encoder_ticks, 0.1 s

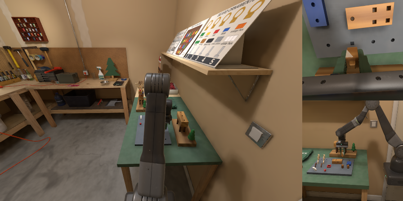R joints 8 43 81 0 56 82, 576 -134 90, 1 0 -100, 100 1 1, 21. Torso joints 483. Base. Camera -76 -2 693, 88 -2 -47, -2 -100 0
2135,2532,2968,2052,2688,2977,21,483,0,0,2048

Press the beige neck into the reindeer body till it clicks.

2150,2490,2933,2052,2767,2965,0,483,0,0,2048
